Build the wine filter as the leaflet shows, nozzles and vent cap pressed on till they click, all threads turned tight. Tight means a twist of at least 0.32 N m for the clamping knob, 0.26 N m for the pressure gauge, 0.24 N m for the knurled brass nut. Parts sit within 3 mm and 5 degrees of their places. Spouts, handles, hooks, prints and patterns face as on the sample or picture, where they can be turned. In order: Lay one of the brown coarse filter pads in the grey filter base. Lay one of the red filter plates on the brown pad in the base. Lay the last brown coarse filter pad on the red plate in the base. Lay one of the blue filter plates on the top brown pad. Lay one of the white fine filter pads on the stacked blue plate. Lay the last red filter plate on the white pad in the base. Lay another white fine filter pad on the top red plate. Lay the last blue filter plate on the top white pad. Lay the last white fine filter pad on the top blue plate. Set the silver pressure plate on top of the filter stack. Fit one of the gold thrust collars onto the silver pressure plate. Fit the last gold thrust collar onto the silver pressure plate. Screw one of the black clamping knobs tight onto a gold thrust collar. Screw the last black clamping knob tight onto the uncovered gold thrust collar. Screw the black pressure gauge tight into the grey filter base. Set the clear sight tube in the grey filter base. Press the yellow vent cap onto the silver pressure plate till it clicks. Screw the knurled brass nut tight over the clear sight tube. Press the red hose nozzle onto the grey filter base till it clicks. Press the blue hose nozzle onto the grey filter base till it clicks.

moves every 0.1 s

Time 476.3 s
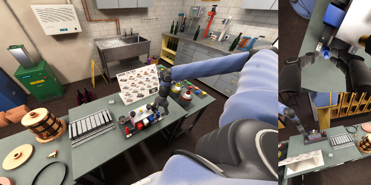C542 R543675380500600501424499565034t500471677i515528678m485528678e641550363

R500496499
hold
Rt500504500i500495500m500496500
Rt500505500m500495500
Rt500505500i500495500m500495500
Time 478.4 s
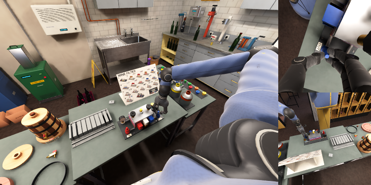C542 R542675381499600501424499565003t500490675i515517679m485514679e642550363

R500502498
R500504497
R501506497
R501508498
R501511498
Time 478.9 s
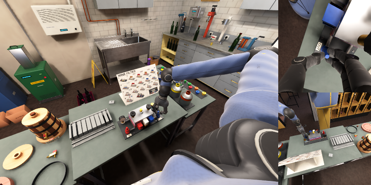C542 R543675381499600501424498565002t500491674i515517679m485513678e642551363

R500512497
R500514497
R500499499500500500500
R500499499499500499500
hold
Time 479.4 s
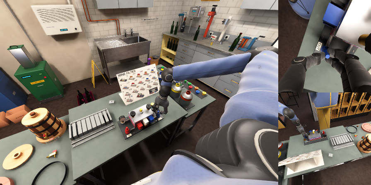C542 R543675381498600501424498565001t500492673i515518680m485513678e643551362

hold
hold
hold
R500498499500500500500
hold
hold
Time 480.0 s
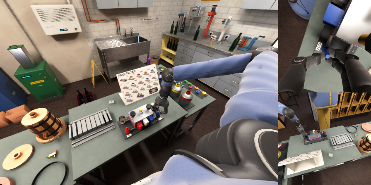C542 R543675381498600502424497565001t500492673i515518680m485513678e643551361

hold
Rt500522488i500473487m500478489
Rt500511495i500487495m500489496
Rt500499500i500501500m500501500
Rt500498500i500502500m500502500
R499499499t500497500i500503500m500503500
Rt500497500i500504500m500504500
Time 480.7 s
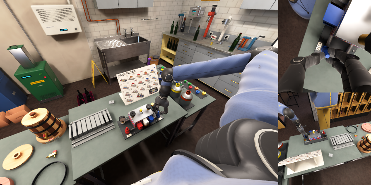C542 R543675381498600501424498565006t500489674i515519680m485515678e643551362

Rt500490501i500507499m500509500
Rt500484502i500506499m500510500
Rt500487502i500504499
hold
Rt500498501
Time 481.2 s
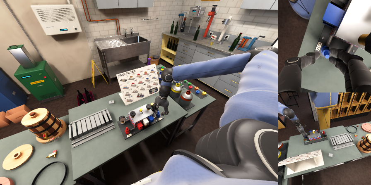C542 R543675381498600501424498565030t500473676i515526678m485525678e642551362

R499498498500500499500
R499498498499500498500
R499497498
R499495498i500499500
R500491498
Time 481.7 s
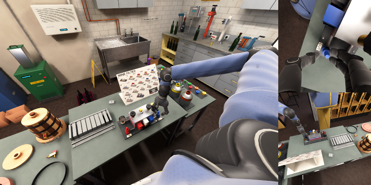C542 R543674380500600500424500565031t500473677i515526678m485526678e641550363

R500487498
R500485498
R499486499
R499490499
hold
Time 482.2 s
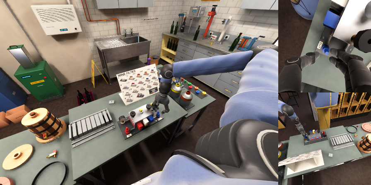C542 R543668381500600500424500565030t500473677i515525678m485526678e643549362

hold
hold
hold
R498498500t500505500i500494500m500494500
R496497501
R496498501t500505500i500494500m500494500
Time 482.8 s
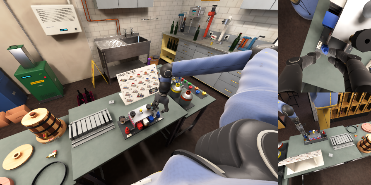C542 R542668381500600500424500565021t500477677i515521678m485521678e642549363

R496498501t500505500i500494500m500494500
R496498502t500505500i500494500m500494500
R496498502t500505500i500494500m500494500
Rt500505500i500494500m500494500
Rt500505500i500494500m500494500
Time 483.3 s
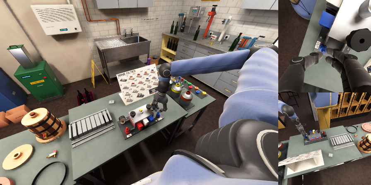C542 R540668382500600500424500565006t500484677i515512679m485513679e640549364

Rt500505500i500494500m500494500
Rt500505500m500495499
Rt500505500
R499500499t500504498i500496498m500496498
Rt500512494i500489495m500489496
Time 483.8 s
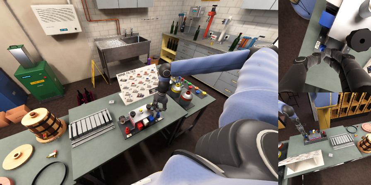C542 R540668382500600500424500565000t500492676i515506678m485506677e640549364

R500499498t500521488i500482491m500482492
Rt500523487i500481490m500481490
Rt500517491i500486493m500486493
R499499499t500510495i500492496m500492496
R498500500t500504497i500496498m500497498
R498502500t500499500i500501500m500501500
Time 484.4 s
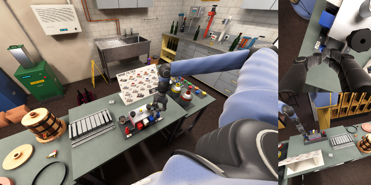C542 R540668383500600500424500565000t500494674i515503677m485503676e640549364

R498503499t500497501i500502501m500502501
R499503499t500502499i500498499m500498499
R500505499t500513493i500489495m500489495
R500507498t500523486i500481489m500481489
R500507498t500523486i500481489m500481489
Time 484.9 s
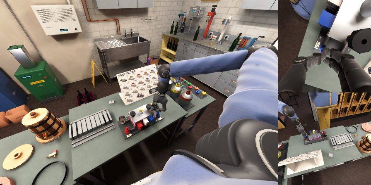C542 R540669383500600500424500565000t500495672i515503676m485503676e639549365

R500508498t500521487m500483490
R500509499i500484491
R499510499t500519488m500484491
R499510499t500518489
R499509499t500518489i500485492m500485492
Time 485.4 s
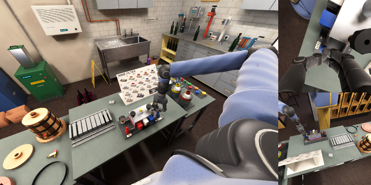C542 R541670383500600500424500565000t500496670i515502675m485502675e639550366

R499506499t500517489m500486492
R499502499i500486492
R499498499t500517489
R499494499t500513492i500491495m500491495e503496497
R499489498500500500500t500485505i500511505m500511505
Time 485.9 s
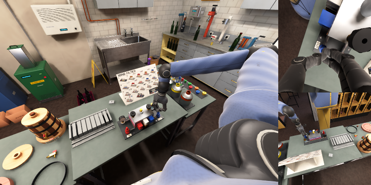C542 R540668382500600500424500565000t500495671i515502675m485502675e640549364

R499486497t500481505i500521505m500521505
R500487497t500474504i500526504m500527504
R500488498i500521502m500521502
R499492499t500492501i500511500m500511500
Ri500503500m500503500
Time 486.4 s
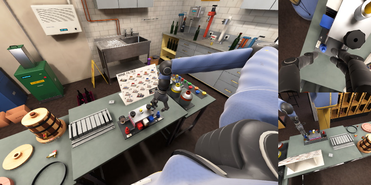C542 R540663382500600500424500565038t500469675i515529679m485529679e641547364

Rt500502501i500499499m500499499
hold
Rt500502500m500498499
Ri500499500
Rt500501500m500498500
Ri500499499
Rt500502500i500495499m500496500
R500501498t500503501i500494500m500495500
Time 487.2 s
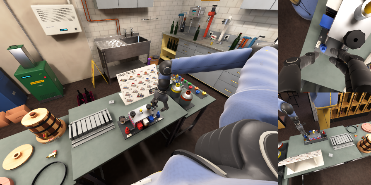C542 R540663382500600500424500565030t500472676i515525678m485525678e641547364

R500503498t500504501i500495500m500494500
R500504498t500504500i500495500m500495500
R500504498t500505500i500494500m500494500
R499504498t500505500m500494500
R499504498t500505500i500495500m500494500
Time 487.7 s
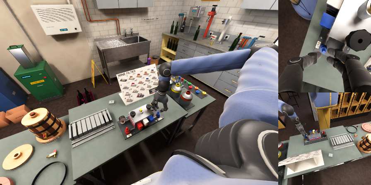C542 R540667382500600500424500565015t500479677i515517678m485517678e640548364

R500503498t500505500i500494500m500494500
R500502499t500505500i500494500m500494500
R500502499t500505500i500494500m500494500
Rt500505500i500494500m500494500
R499501499t500505500
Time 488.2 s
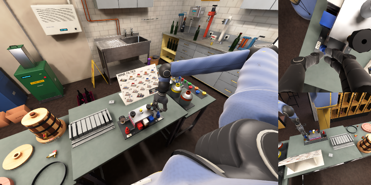C542 R541668382500600500424500565000t500487677i515509679m485508679e640549364

R499501499t500505500
R500501498t500501499i500498499m500498499
R500501498t500508496i500493497m500493497
R500502498t500517491i500485493m500486493
R500503498t500526485i500479489m500480489
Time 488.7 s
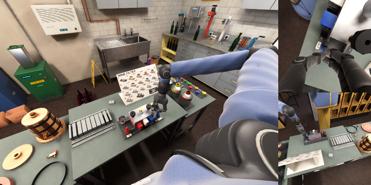C542 R541670382500600500424500565000t500492675i515502676m485502676e640549364

R500504498t500527484i500480489m500480489
R500504498
R500505498t500524486i500483490m500483490
R501506498t500523486
R500506498t500522486
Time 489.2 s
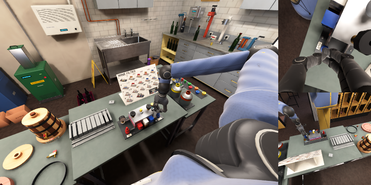C542 R542670382500600500424500565000t500495673i515502676m485502676e641550364

Ri500484491m500484491
Rt500521487
Rt500520487i500485491m500485491
hold
Ri500486491m500486491
Rt500519488i500486492m500486492
Ri500487492
Rt500517488i500487493m500487493
R499501499t500507494i500498498m500498498
R499499499t500486501i500518503m500518503
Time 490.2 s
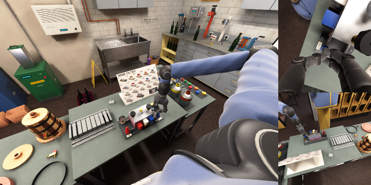C542 R542671381500600500424500565000t500493671i515502674m485502674e641550364

R500496498t500472504i500531505m500531505
R500494498t500471505i500531505m500531505
Rt500482503i500518502m500518502
R499497498t500495501i500506500m500506500
Rt500500501
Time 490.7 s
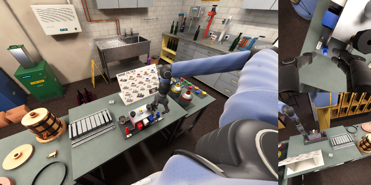C542 R542669381500600500424500565046t500465675i515533679m485533679e641550363

R500499498t500502501i500499500m500499500
R500503498i500498500m500498500
R500507498t500502501
R500509498
R500509499i500499500e500501500
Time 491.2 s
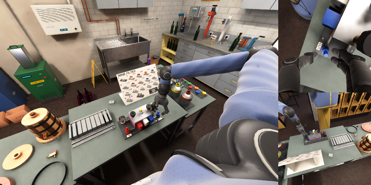C542 R542672381500600500424500565041t500467676i515531679m485531679e641551364

R499509499t500501500m500499500
R500509498i500499500
R500509498t500501500
R500508498t500501500i500499499m500499499
R500504498
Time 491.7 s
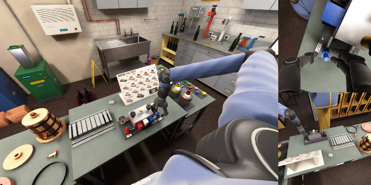C542 R542679381500600500424500565039t500469676i515530678m485530679e640552365

Ri500499500
hold
Rt500508500i500492500m500492500
R499499499t500512500i500488500m500489500
Rt500512500i500488500m500489500
Rt500503499i500498499m500498499
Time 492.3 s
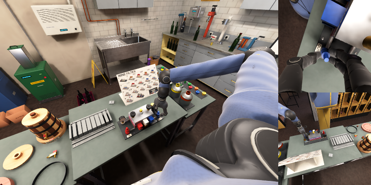C542 R542679381500600500424500565019t500479677i515520678m485521678e639553365

Rt500511495i500491496m500491497
Rt500522489i500483492m500483493
Rt500529486i500477491m500477491
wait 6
R500500498
R500502498
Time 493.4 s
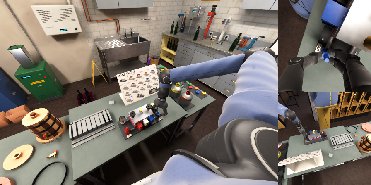C542 R542680380500600500424500565013t500482675i515517677m485518677e640553365

R501503497
R501504497
R501506497
R502506497
R501505497
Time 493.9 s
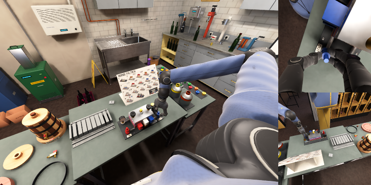C542 R542681381500600500424500565013t500483675i515517677m485518677e640553365

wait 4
R501503498
R500500498
R500499498
R500497498
hold
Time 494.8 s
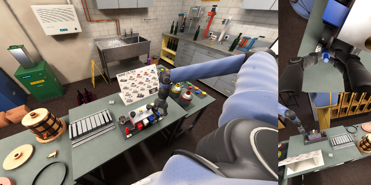C542 R542680380500600500424500565013t500482675i515517677m485518677e640553364

hold
R500497498
R500496498
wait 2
R500496498t500526487i500478490m500478490
R500495498
hold
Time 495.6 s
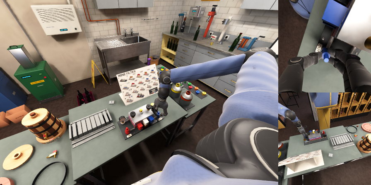C542 R542680380500600500424500565013t500483675i515518677m485518677e640553364

hold
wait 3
R500498498
R500501498
R501503497
R501505497
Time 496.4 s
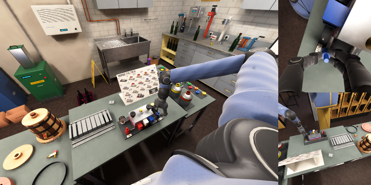C542 R543681380500600500424500565013t500483675i515517677m485518677e640553364

hold
hold
R500501498
R500497498
R500497498
hold
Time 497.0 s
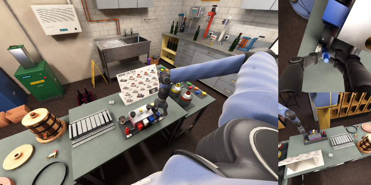C542 R542680380500600500424500565013t500483675i515517677m485518676e640553364

hold
Rt500513495i500489496m500488496
Rt500499500i500499500m500499500
Rt500499500i500501500m500501500
Rt500498500i500502500m500502500
Rt500497500i500503500m500503500
Rt500492500i500508500m500507500
R499498499t500492501i500509500m500508500
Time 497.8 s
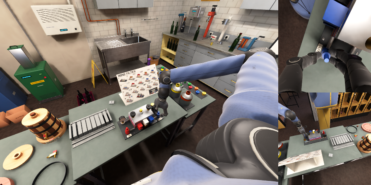C542 R543680380500600500424500565023t500477675i515523678m485524677e640553364

R499498499t500494501m500508500
Rt500496501i500503500m500502501
hold
hold
hold
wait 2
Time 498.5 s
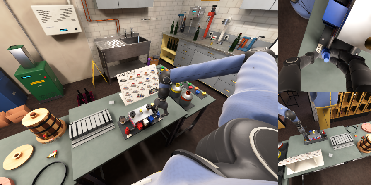C542 R542680380500600500424500565036t500470677i515529678m485529678e640553364

R500494499
R500486499e503494496
R500480498
R499477498
R500476499
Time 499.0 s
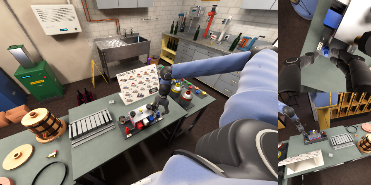C542 R543670380500600500424500565036t500470677i515529678m485529678e642550363

R501477500
R504475502t500491500i500508500m500508500
R508471504t500488500i500511500m500512500
R512467505i500510500
R514466507
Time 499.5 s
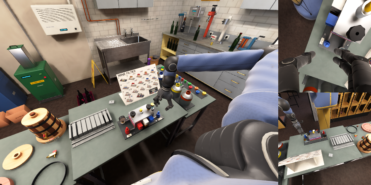C542 R547655383499600500424500565057t500459677i515539678m485539678e647548357

R513470507t500498500e511495487
R509479505e508493491
R505486503e505493494
R503493501
R501497499
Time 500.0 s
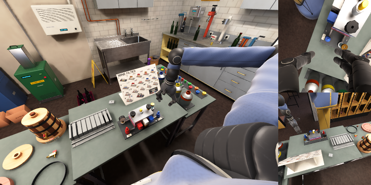C542 R551647385500600500424500565060t500458677i515540678m485540678e651544353

hold
hold
hold
hold
hold
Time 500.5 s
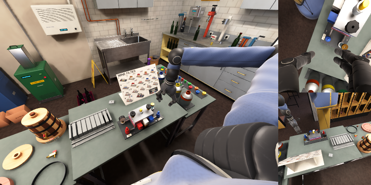C542 R551647385500600500424500565060t500458677i515540678m485540678e651544353

hold
hold
hold
hold
hold
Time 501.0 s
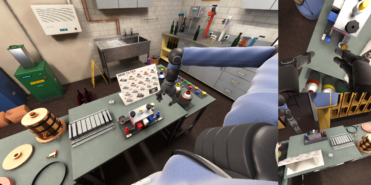C542 R551647385500600500424500565060t500458677i515540678m485540678e651544353

done
